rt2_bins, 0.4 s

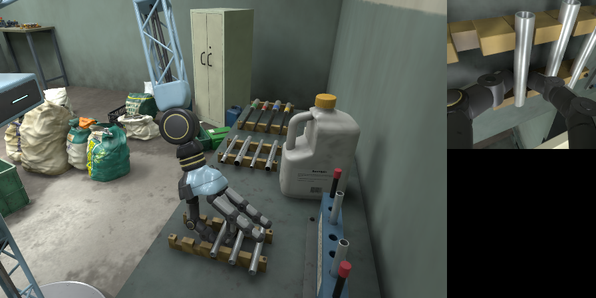R 651 0 858, 32 -38 -87, 87 -25 43, 11, tips 0 -20 175, 30 115 166, 0 15 177, -30 115 165. Camera 677 -473 1364, -3 87 -49, 100 3 0

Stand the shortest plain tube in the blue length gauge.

0 132 140 128 128 128 128 234 128 123 130 128 132 125 128 136 131 128 130 126
